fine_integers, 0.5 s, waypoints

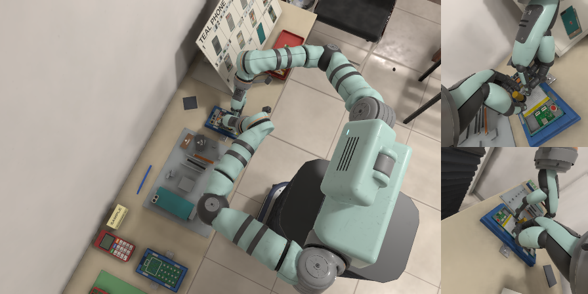R 475 -183 20, 0 5 -100, 2 100 5, 0, tips 27 68 77, 18 88 104, 4 33 53. L 468 -115 36, 1 -6 -100, -100 -2 -1, 26, tips 12 -21 105, 21 -59 105, 5 -60 105. Base. Camera 309 306 1257, 13 -26 -96, -91 -42 0
47499,-18295,2015,392,31400,800,0,2679,6805,7658,1766,8828,10446,434,3340,5327,46796,-11520,3579,22137,-21685,776,2604,1234,-2061,10468,2073,-5887,10499,503,-5964,10521,0,0,0

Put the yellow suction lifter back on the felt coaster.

47529,-18576,721,367,31411,-38,0,2667,6857,7601,1970,8791,10419,432,3331,5325,46926,-11559,3521,22118,-21670,763,2691,1253,-1970,10467,1973,-5887,10499,506,-5858,10518,0,-4,-1
